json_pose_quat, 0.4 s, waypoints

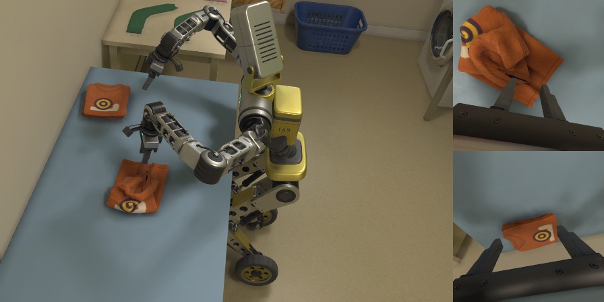R 493 -121 164, 43 1 -90, -1 100 0, 99. L 435 268 118, 19 3 -98, 32 -95 3, 43. Base. Camera 179 1479 1368, -2 -72 -70, -99 -7 10
{"right": {"position": [0.493, -0.121, 0.164], "rotation": [0.219, -0.006, 0.976, 0.003], "gripper": 0.099}, "left": {"position": [0.435, 0.268, 0.118], "rotation": [0.000, -0.982, -0.163, -0.098], "gripper": 0.043}, "base": [0.000, 0.000, 0.000]}

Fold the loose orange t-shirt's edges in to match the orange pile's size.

{"right": {"position": [0.492, -0.121, 0.164]}, "left": {"position": [0.426, 0.310, 0.097], "rotation": [-0.144, -0.933, -0.309, -0.115], "gripper": 0.040}}
